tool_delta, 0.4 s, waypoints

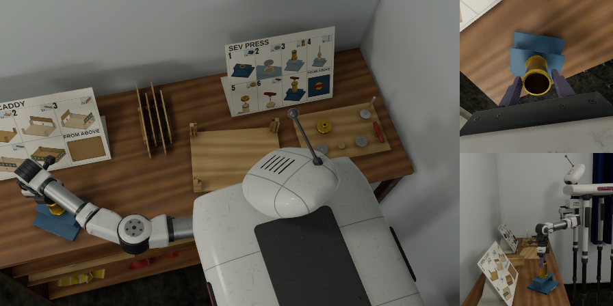R -519 1558 574, 0 100 1, 100 0 0, 59. Base. Camera 1714, 4 90 44, 100 -4 0

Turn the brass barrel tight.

R501500500500500400501 B500500500
